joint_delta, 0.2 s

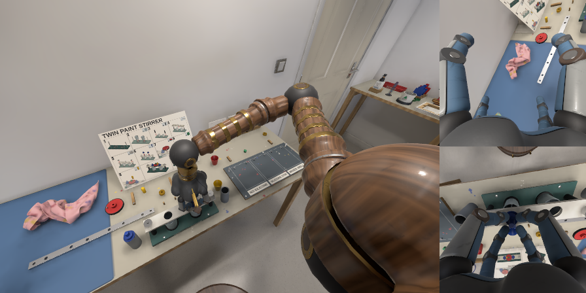R joints 44 91 -102 137 78 -82 57, 471 -114 131, 7 0 -100, 80 60 6, 28, tips 0 -24 179, 24 0 179, 0 24 179, -24 0 179. L joints 104 55 -63 116 -79 79 -117, 556 537 310, 66 -53 -54, -56 -82 12, 195, tips 0 110 179, 110 0 179, 0 -110 179, -110 0 179. Torso joints 324. Base. Camera 107 -38 754, 64 -35 -68, -48 -88 0

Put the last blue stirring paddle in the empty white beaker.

R510511530517509497506508t500496500i504500500m500504500r497500500 Li500500500m500500500r500500500 B500500500
